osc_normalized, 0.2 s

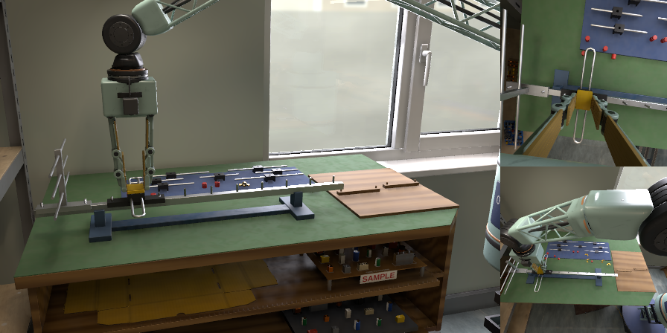R 1044 -201 922, 0 0 -100, -100 -2 0, 39. Base. Camera 1046 933 1293, -23 -93 -29, -97 24 0

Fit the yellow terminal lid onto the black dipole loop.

[-0.004, 0.003, -0.001, 0.000, 0.000, 0.000, 0.44, 0.000, 0.000, 0.000]
